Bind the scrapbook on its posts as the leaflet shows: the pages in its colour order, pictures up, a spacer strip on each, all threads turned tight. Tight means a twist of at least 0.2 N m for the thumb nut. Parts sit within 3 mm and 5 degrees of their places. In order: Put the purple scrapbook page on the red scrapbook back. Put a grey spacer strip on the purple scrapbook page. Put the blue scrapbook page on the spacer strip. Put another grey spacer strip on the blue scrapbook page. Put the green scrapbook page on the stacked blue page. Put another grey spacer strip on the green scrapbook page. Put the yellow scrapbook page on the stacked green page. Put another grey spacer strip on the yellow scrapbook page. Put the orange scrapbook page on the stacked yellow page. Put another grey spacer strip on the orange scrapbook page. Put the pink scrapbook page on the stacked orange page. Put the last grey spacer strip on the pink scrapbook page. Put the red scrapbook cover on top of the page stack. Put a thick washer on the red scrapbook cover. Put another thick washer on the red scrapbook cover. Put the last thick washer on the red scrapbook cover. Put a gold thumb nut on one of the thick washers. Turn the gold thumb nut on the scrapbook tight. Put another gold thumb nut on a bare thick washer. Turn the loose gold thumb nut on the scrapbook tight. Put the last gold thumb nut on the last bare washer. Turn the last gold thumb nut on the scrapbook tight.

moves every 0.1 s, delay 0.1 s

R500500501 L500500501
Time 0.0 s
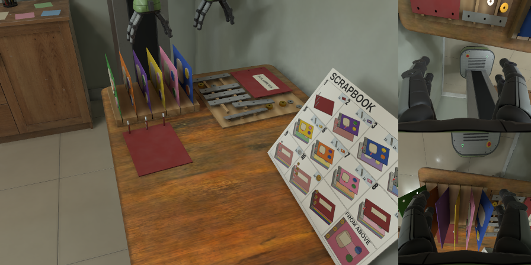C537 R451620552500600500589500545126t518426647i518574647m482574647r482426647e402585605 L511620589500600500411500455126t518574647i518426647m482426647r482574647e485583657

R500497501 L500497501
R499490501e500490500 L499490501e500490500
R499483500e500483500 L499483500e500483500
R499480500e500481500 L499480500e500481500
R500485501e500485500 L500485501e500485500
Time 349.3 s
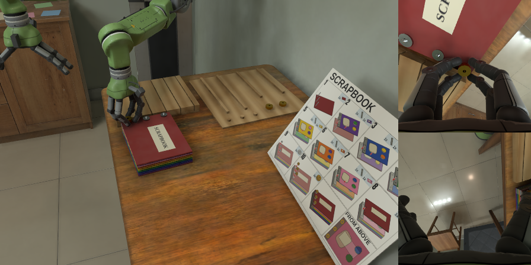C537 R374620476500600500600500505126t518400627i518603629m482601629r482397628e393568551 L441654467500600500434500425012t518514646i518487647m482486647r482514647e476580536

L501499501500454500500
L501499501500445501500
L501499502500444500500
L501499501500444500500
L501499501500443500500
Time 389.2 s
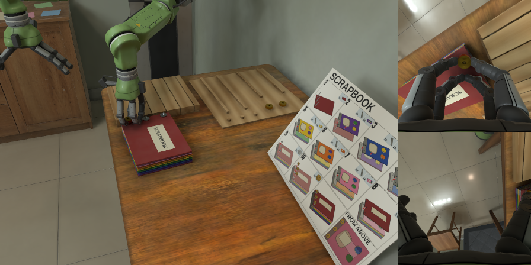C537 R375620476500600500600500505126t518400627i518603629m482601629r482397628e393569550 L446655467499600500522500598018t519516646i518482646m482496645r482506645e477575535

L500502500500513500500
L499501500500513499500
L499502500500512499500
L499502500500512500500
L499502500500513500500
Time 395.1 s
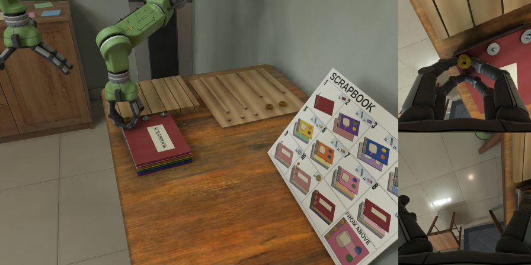C537 R375620476500600500600500505126t518400627i518603629m482601629r482397628e393569550 L441655463501600501600499498018t519516646i518482646m482496645r482506645e474575531

L498503503500511500500i506529487
L498503503500512500500i506529487
L498503503500511500500i506529487
L499503503500508500500i506529487
L499503503500506500500t498479490i506529487
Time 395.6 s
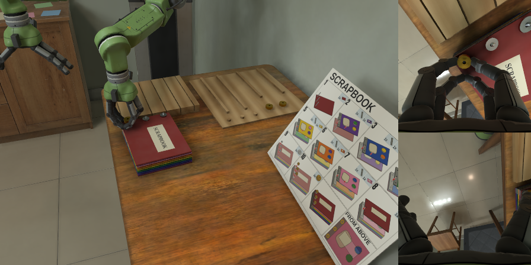C537 R375620476500600500600500505126t518400627i518603629m482601629r482397628e393569550 L441655463501600501598499480018t519516646i518482646m482496645r482506645e473575531

L499503503500505500500i506529486
L500502504500505500500i506529487
L500502503500505500500t499479490i506529487
L499503503500506500500i506529487
L501499501500500500500i506529486
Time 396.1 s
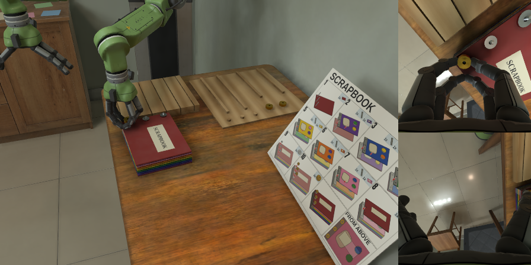C537 R374620476500600500600500505126t518400627i518603629m482601629r482397628e393569550 L440655463501600501596499473018t518516646i518482646m482496645r482506645e473575531

Li506529487
Li506529486
Li506529486
Li506529486
Li507529486
L500500501500503500500i507529486
L500501502500507500500i507529486
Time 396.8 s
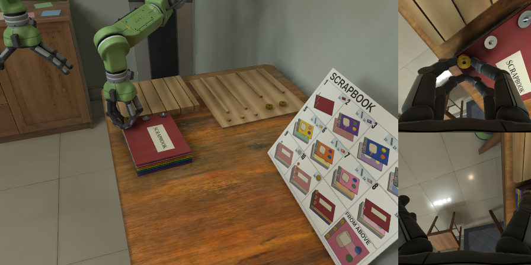C537 R374620476500600500600500505126t518400627i518603629m482601629r482397628e393569551 L440655463501600501597499474018t519516646i518482646m482496645r482506645e473575531

L499502502500510500500i507529486
L499502502500511500500i507529486
L500502502500509500500i507529486
Li507529487
Li507529486
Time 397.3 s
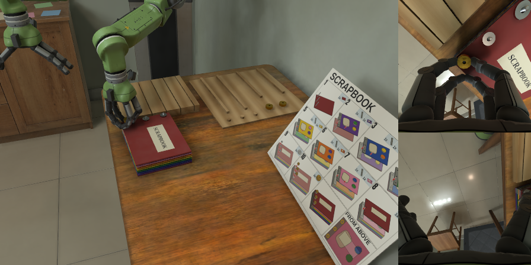C537 R375620476500600500600500505126t518400627i518603629m482601629r482397628e393569550 L440655463502600501592499462019t519516646i518481646m482496645r482506645e472575530

Li507530486
Li507530486
Li507530486
Li507530486
Lt498482492i508525490m500519489r500481490
Lt498485494i508521492m500515492r500485492
Lt498487495i509518494m500513494r500487494
Lt498488496i508516495m500511495r500489495
Lt498489496i507515495m500510495r500490496
Lt499490496i507514495m500509495r500491496
L501500501500500500500t499491497i504513496m500508496r500492497
Lt500496498i503506498m500504498r500496498
Lt500501500i500501500m500501500r500499500
Lt500501500i500499500m500499500r500501500
